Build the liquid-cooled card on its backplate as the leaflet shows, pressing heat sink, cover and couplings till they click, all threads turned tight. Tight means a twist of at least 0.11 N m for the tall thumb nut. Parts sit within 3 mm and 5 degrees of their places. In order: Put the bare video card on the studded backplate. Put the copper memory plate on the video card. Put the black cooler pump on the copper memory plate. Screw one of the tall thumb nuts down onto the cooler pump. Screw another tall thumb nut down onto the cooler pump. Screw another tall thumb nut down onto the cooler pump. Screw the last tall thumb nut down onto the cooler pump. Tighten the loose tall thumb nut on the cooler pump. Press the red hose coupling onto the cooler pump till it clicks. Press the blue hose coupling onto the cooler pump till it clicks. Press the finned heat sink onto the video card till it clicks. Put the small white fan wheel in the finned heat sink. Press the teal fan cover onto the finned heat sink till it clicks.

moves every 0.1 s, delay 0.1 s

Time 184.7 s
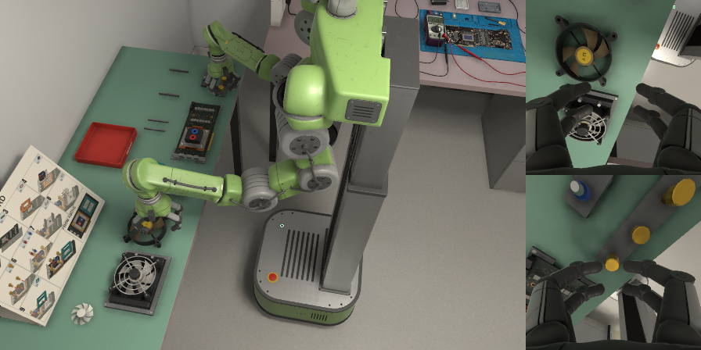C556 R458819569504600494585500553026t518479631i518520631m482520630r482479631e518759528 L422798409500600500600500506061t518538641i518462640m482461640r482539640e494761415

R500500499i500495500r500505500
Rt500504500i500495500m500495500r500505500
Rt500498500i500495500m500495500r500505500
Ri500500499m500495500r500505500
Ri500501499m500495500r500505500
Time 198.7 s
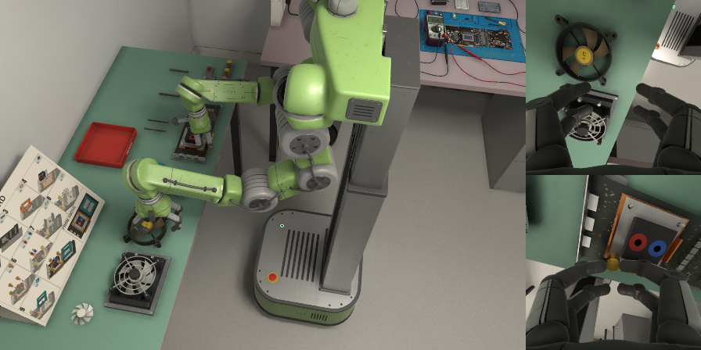C556 R446816502507600501485500599015t518484631i518515632m482512631r482488631e518757512 L422798409500600500600500506061t518538641i518462640m482461640r482539640e494761415

R502500497500519500500m500495500r500506500
R501500495500529500500m500495500r500504500
R500500493500541500500t500503499i500498499m500499499r500501499
R498500492500551500500t500505497i500494497m500496496r500504496
R497500493500556500500t500505498
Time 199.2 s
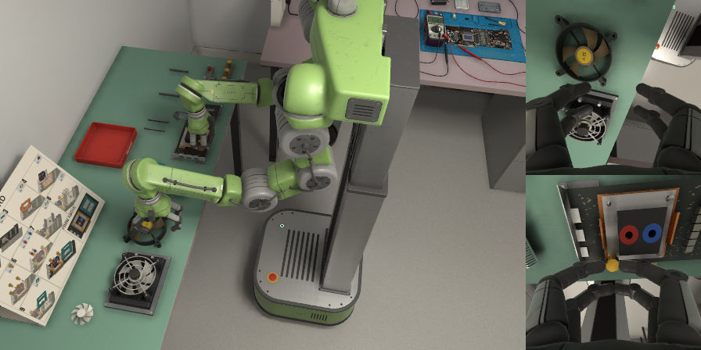C556 R446816500507600498530500595016t518483631i518515631m482507631r482494631e518760512 L422798409500600500600500506061t518538641i518462640m482461640r482539640e494761415

R495500494500557500500i500493497m500496497r500505497
R494500495500557500500t500504498i500492497m500495498r500505497
R493500496500557500500t500505498i500491496m500495497r500506497
R492500498500556500500i500490495m500494496r500506496
R492500500500556500500t500506497i500489495m500493496r500507496
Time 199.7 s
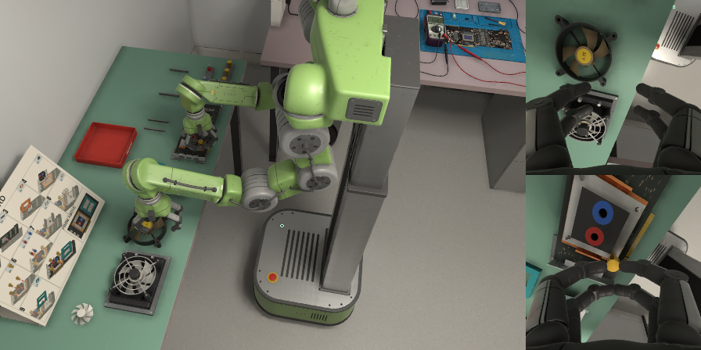C556 R443816497501600493598500518014t518485630i518515631m482507629r482495629e517766512 L422798409500600500600500506061t518538641i518462640m482461640r482539640e494761415

R492500502500557500500
R492500503500557500500i500488494m500492495r500508495
R493500505500556500500
R494500507500556500500
R496500508501557500500
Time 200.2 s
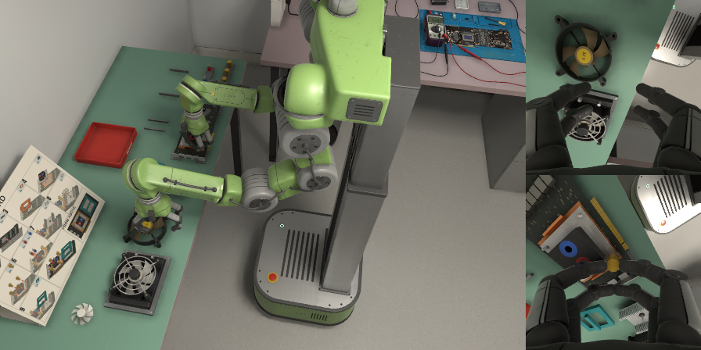C556 R438816499495600495563499422014t518485630i518515631m482507629r482495629e516770511 L422798409500600500600500506061t518538641i518462640m482461640r482539640e494761415

R498500509501557500500
R499500509500556500500
R501500510500556500500
R503500510501557500500
R505500509501557500500
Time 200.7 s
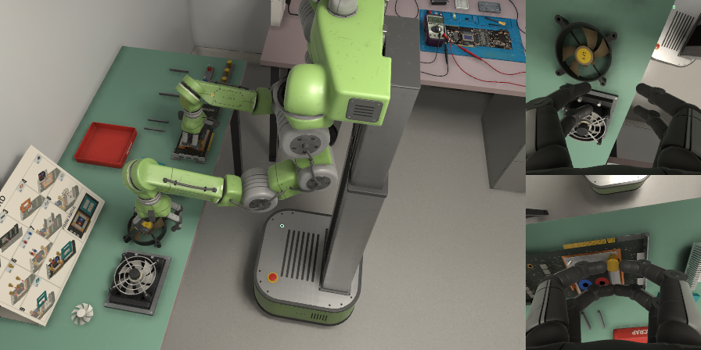C556 R438816503494600501472499404014t518485630i518515631m482507629r482495629e515773511 L422798409500600500600500506061t518538641i518462640m482461640r482539640e494761415

R506500508501557500500
R508499507501557500500
R509499505501556500500
R509500502500556500500
R509500500500557500500
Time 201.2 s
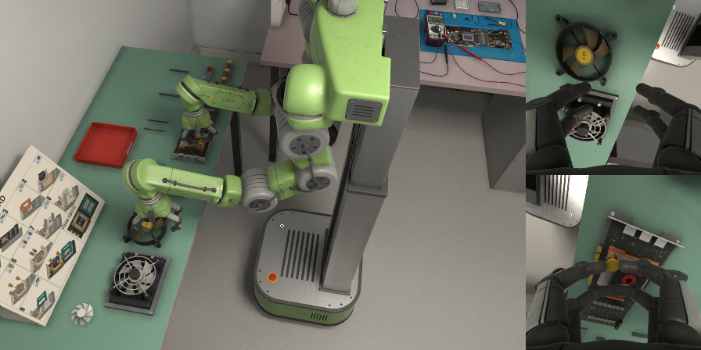C556 R441816506500600507401501490014t518485631i518515631m482507629r482495629e515774511 L422798409500600500600500506061t518538641i518462640m482461640r482539640e494761415

R509500499501554500500
R507500499501541500500
R505500499500525500500
R503500500500512500500
hold
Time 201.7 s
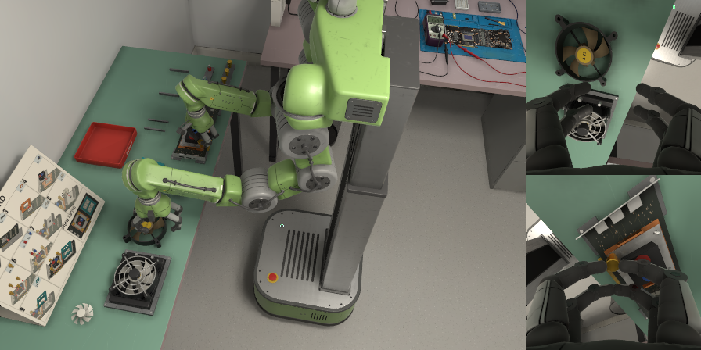C556 R445816505505600505426500567014t518485631i518515631m482507629r482495629e515776511 L422798409500600500600500506061t518538641i518462640m482461640r482539640e494761415

hold
R502500502500497500500t500505497i500491496m500494497r500506497
R501500502500492500500t500502499i500497499m500498499r500502499
R498500504500473500500t500499500i500501500m500501500r500499500
R496500505500454500500t500498500i500502500
